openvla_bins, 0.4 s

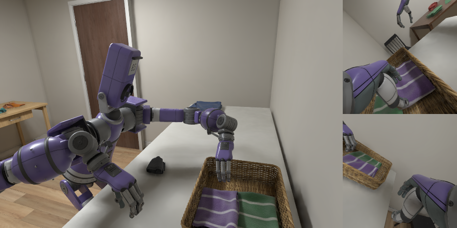R -120 265 599, 19 96 21, 85 -5 -53, 47, tips 15 16 124, 21 77 125, 4 78 125, -12 78 121. L 209 251 852, 8 99 14, 36 -17 92, 50, tips 15 -14 124, 21 -80 125, 4 -79 125, -13 -80 122. Base. Camera 1393, -5 -95 -30

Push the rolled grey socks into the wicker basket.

128 128 128 128 128 128 126 128 128 128 128 128 128 128 128 128 128 128 128 126 110 123 133 127 127 134 128 128 128 128 128 128 128 128 128 128 128 128 128 128 128
